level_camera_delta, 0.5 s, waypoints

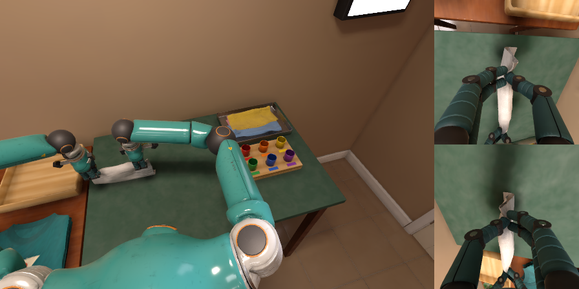R -307 720 543, -7 97 22, 28 23 -93, 0, tips 0 -3 145, 12 8 147, -12 8 146. L -479 724 500, -6 98 21, -26 -22 94, 0, tips 0 6 144, 12 -6 146, -12 -6 145. Base. Camera 1685, -1 75 66, 100 1 0

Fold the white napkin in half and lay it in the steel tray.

R510540470504500501500t500508495i500492496m500494497 L510540470505500502501t500494497i500506498m500505498 B500500500
